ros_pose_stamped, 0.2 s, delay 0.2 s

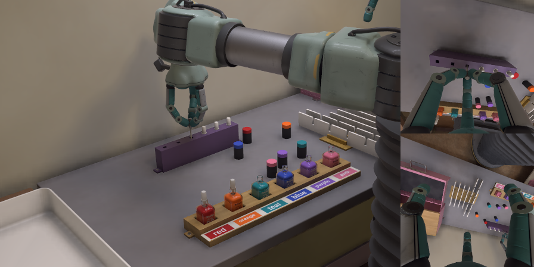R 433 -130 300, 0 0 -100, 0 100 0, 142, tips 0 -82 147, 71 41 147, -71 41 147. L 624 300 98, 0 0 -100, 78 -63 0, 4, tips 0 10 145, 9 -5 145, -8 -5 145. Base. Camera -531 749 616, 85 -34 -41, -40 -91 -6
right_pose: {position: {x: 0.4333, y: -0.1298, z: 0.2996}, orientation: {x: -0.001, y: -1.000, z: 0.000, w: 0.002}}
right_gripper: {position: 0.1421}
right_thumb: {thumb_x: 0.0000, thumb_y: -0.0818, thumb_z: 0.1467}
right_index: {index_x: 0.0707, index_y: 0.0408, index_z: 0.1467}
right_middle: {middle_x: -0.0707, middle_y: 0.0408, middle_z: 0.1467}
left_pose: {position: {x: 0.6245, y: 0.3004, z: 0.0977}, orientation: {x: -0.902, y: -0.431, z: 0.001, w: 0.001}}
left_gripper: {position: 0.0041}
left_thumb: {thumb_x: 0.0000, thumb_y: 0.0104, thumb_z: 0.1453}
left_index: {index_x: 0.0090, index_y: -0.0052, index_z: 0.1452}
left_middle: {middle_x: -0.0082, middle_y: -0.0047, middle_z: 0.1453}
base: {forward: 0.0000, left: 0.0000, turn_left: 0.000}

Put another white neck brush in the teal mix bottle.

right_pose: {position: {x: 0.4329, y: -0.1300, z: 0.2997}, orientation: {x: -0.001, y: -1.000, z: 0.000, w: 0.001}}
left_pose: {position: {x: 0.5797, y: 0.2934, z: 0.1567}, orientation: {x: -0.903, y: -0.431, z: 0.002, w: 0.001}}
left_gripper: {position: 0.0000}
left_thumb: {thumb_x: 0.0000, thumb_y: -0.0008, thumb_z: 0.1388}
left_index: {index_x: -0.0060, index_y: 0.0028, index_z: 0.1362}
left_middle: {middle_x: 0.0071, middle_y: 0.0039, middle_z: 0.1357}
